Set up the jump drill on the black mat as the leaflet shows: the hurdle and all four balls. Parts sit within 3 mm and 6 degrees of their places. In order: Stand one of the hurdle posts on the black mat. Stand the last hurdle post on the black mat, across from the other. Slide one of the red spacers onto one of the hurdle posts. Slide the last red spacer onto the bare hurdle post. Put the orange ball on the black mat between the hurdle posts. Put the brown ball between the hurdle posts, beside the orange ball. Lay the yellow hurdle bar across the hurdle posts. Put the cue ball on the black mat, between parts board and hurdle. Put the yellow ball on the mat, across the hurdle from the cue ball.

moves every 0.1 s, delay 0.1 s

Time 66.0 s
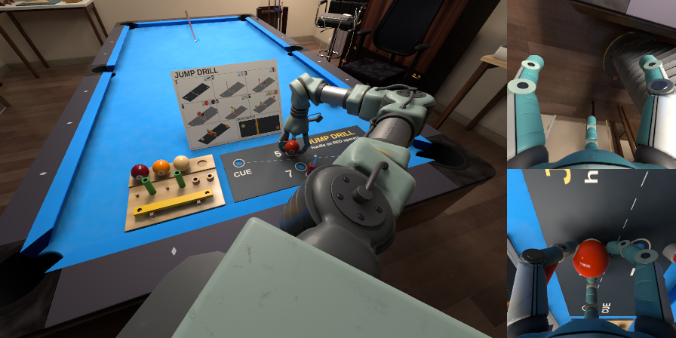C547 R540630403500600500479500402056t500464646i530518646m468519647e584560349 L390582227500600500550500587142t500582647i571459647m429459647e388525156 E440547

Rt500496500i503502500m497502500
Rt500497500
Ri503501500
R501497499t500499500
R501490499
R501479499
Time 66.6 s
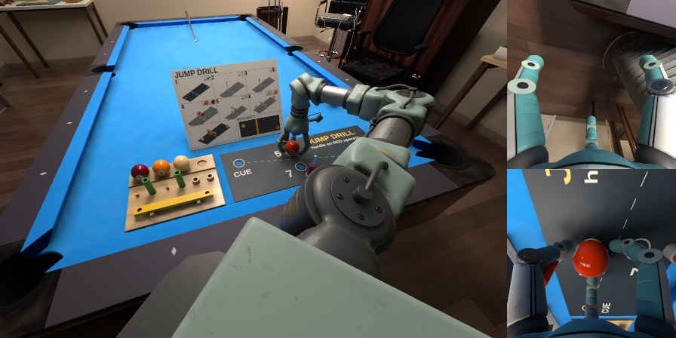C547 R541630403500600500479500402063t500461646i534520646m466520647e584559349 L390582227500600500550500587142t500582647i571459647m429459647e388525156 E440547

R500463498
R499449498
R493439497500499500500
R485437495500498500500e492487508
R470444491500496500500e484490514
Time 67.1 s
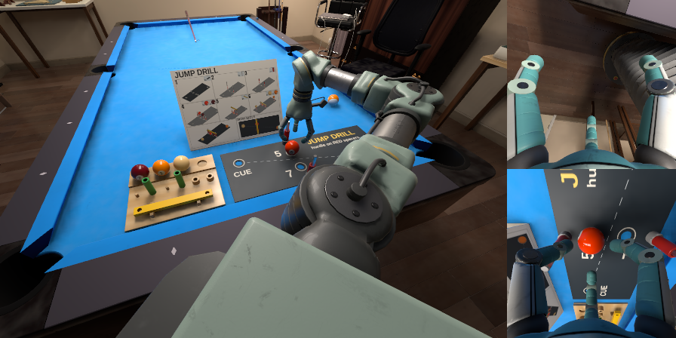C547 R539610403500600500480500402063t500460646i534520646m466520647e585555349 L390582227500600500550500587142t500582647i571459647m429459647e387525156 E440547

R456456487500495500500
R443473485500494500500
R437487483500493500500
R434497482500493500500
R434501481500493500500
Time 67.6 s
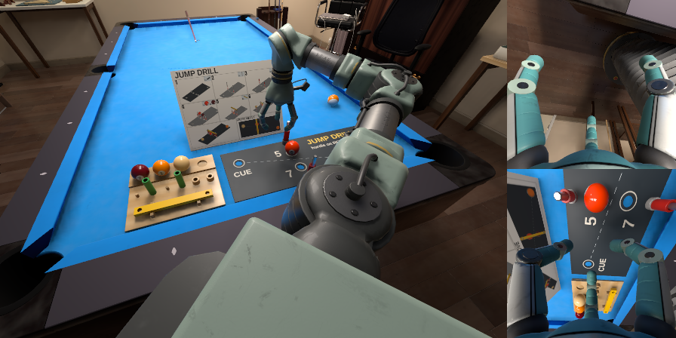C547 R516599397500600500488500401063t500460646i534520646m466520647e573552358 L390582227500600500550500587142t500582647i571459647m429459647e388525156 E440547

R434502481500493500500
R434502481500493500500
R433502482500492500500
R433502482500492500500
R433502482500492501500
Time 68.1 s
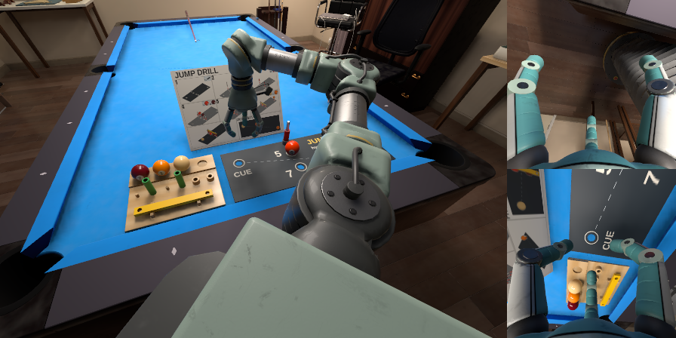C547 R488601390501600500499500400063t500460646i534520646m466520647e554550367 L390582227500600500550500587142t500582647i571459647m429459647e388525156 E440547

R434502481500493501500
R434502481500493501500
R434502482500493500500e436496508
R433502482500493500500
R433502482500493500500
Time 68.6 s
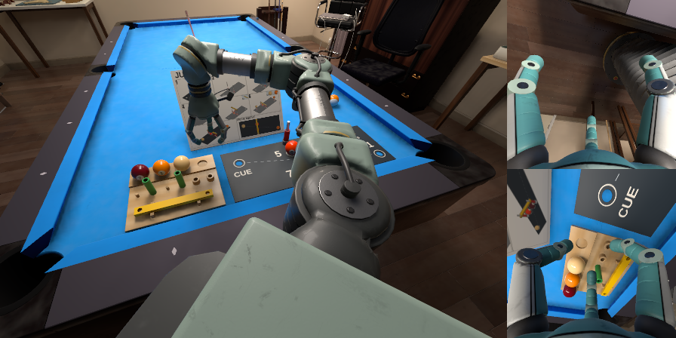C547 R460602383501600500510499400063t500460646i534520646m466520647e529549372 L390582226500600500550500587142t500582647i571459647m429459647e388525156 E440547

R434502481500493501500
R434502481500492501500
R434502482500492501500
R434502482501492501500
R434502482501493500500
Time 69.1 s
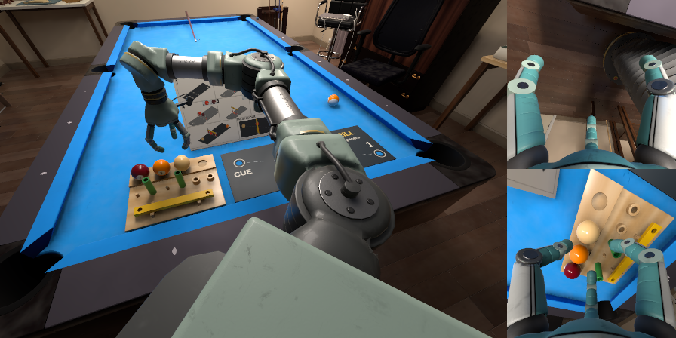C547 R431604376501600499521499402063t500460646i534520646m466520647e501548369 L390582226500600500550500587142t500582647i571459647m429459647e388525156 E440547

R435503482501493500500
R438505483500493501500
R445508484500494501500
R461513488500496501500
R477516493
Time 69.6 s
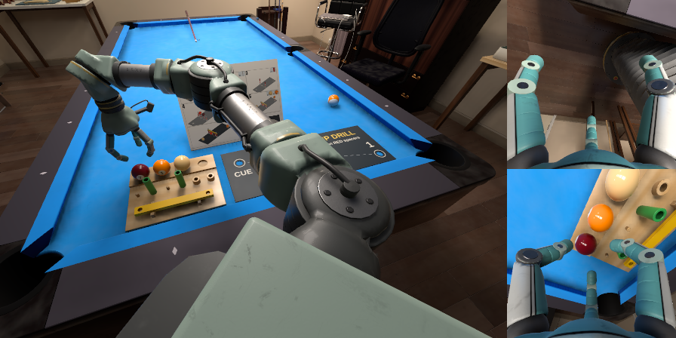C547 R406607369501600499530499405063t500460646i534520646m466520647e476549358 L391582226500600500550500587142t500582647i571459647m429459647e389525156 E440547

R491516497501499501500
R497512499
R500508499
R501505499
hold
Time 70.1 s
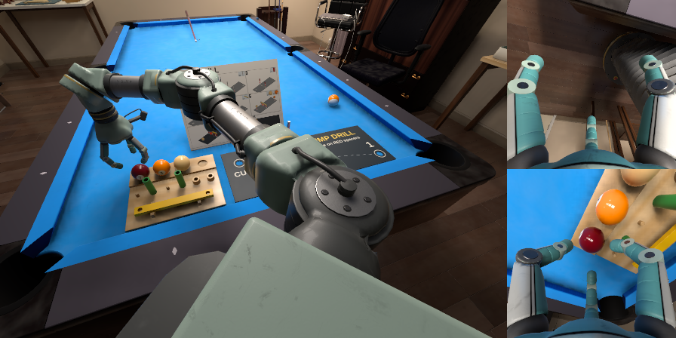C547 R403612368500600500531500405063t500460646i534520646m466520647e473552357 L391582226500600500550500587142t500582647i571459647m429459647e388525156 E440547

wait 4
R502498500
hold
hold
R502499500
hold
hold
R502507499
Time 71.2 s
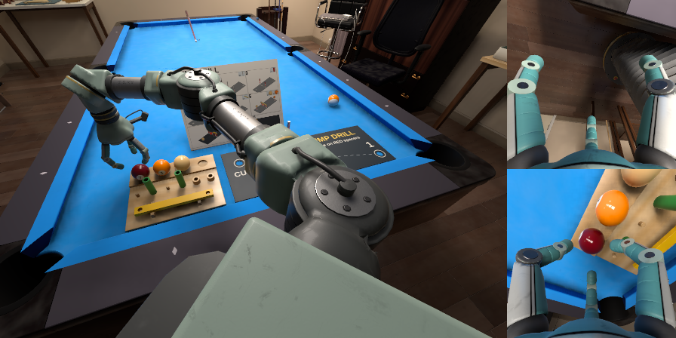C547 R404613369500600500531500405063t500460646i534520646m466520647e474552357 L391582226500600500550500587142t500582647i571459647m429459647e388525156 E440547

R502516499
R502528499
R501535500
R501534499
R501528499
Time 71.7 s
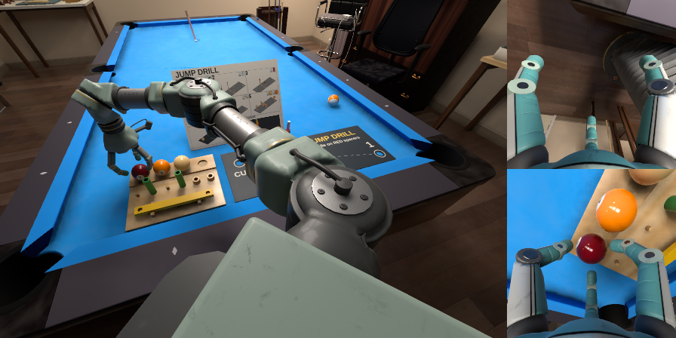C547 R404624369500600500531500405063t500460646i534520646m466520647e473559356 L391582226500600500550500587142t500582647i571459647m429459647e388525156 E440547

R501516499500500500500
hold
hold
hold
Rt500504500i497498500m503498500
Rt500505500i496498500m504497500
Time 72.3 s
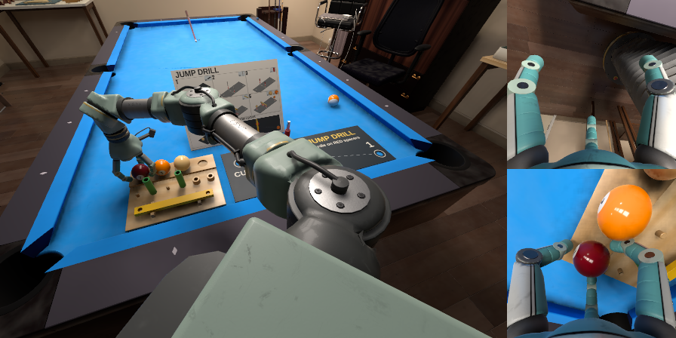C547 R404628369500600500531500405062t500461646i534520646m466520647e473562356 L391582226500600500550500587142t500582647i571459647m429459647e389525156 E440547

Ri496498500m504497500
Rt500505500i496498500m504497500
Rt500505500i496498500m501500500
Rt500501500i498499500m502499500
Rt500505499i493496498m508495498
Rt500509497i488493496m514492496
R502497499t500511496i486492495m515491494
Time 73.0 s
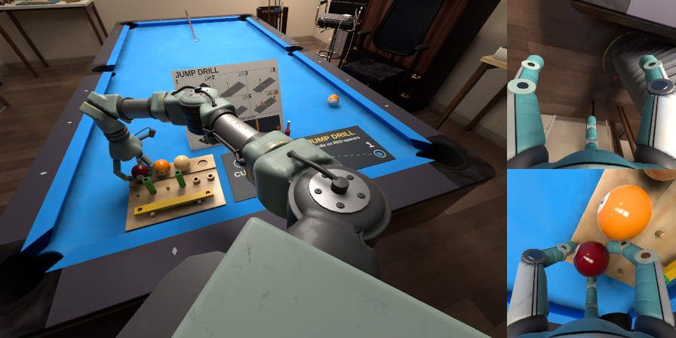C547 R404628369500600500531500405053t500466647i529517646m470517647e473562356 L391582226500600500550500587142t500582647i571459647m429459647e389525156 E440547

R502490500m514492495
R502479500
R504466500
R507456500
R516453500500501500500
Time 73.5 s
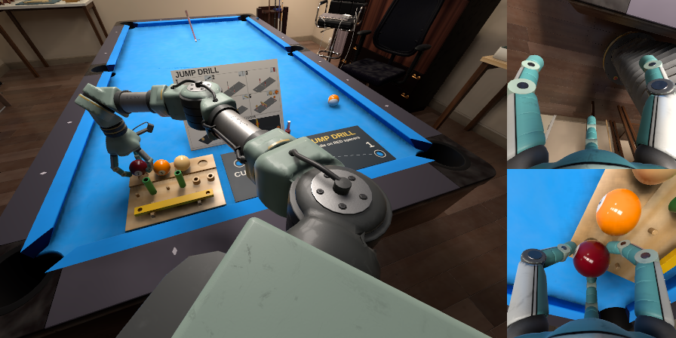C547 R405620369500600500531500405052t500467646i529517646m470517646e475556357 L391582226500600500550500587142t500582647i571459647m429459647e389525156 E440547

R525455502500503500500
R540462503500504500500
R553470505500506500500
R563480506500506500500
R568488507499507500500
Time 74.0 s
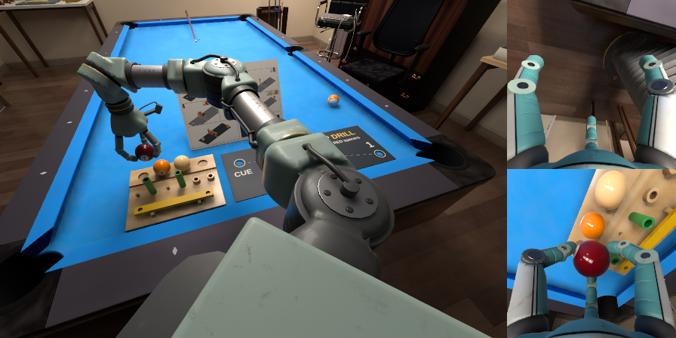C547 R421605370500600501525501403052t500467646i529517646m470517646e492548366 L391582226500600500550500587142t500582647i571459647m429459647e389525156 E440547

R569492507499507500500
R569494506499507499500
R568494506500507499500
R568494506500507499500
R569494506500507500500
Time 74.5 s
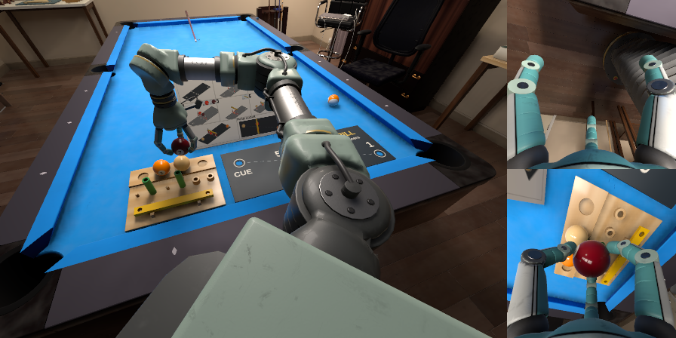C547 R450603373500600500515500401052t500467646i529517646m470517646e520548372 L391582226500600500550500587142t500582647i571459647m429459647e388525156 E440547

R569494506500507500500
R569495506500507500500
R568494506499507499500
R568494506499507499500
R568494506500507499500
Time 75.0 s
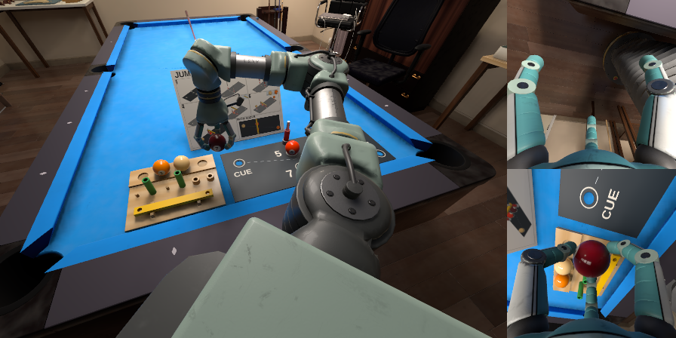C547 R478601376500600500504500400052t500467646i529517646m471517646e548549369 L390582226500600500550500587142t500582647i571459647m429459647e388525156 E440547

R569494505500508500500
R568494505500507500500
R568494505500507500500
R568494506500507499500
R568494506500507499500
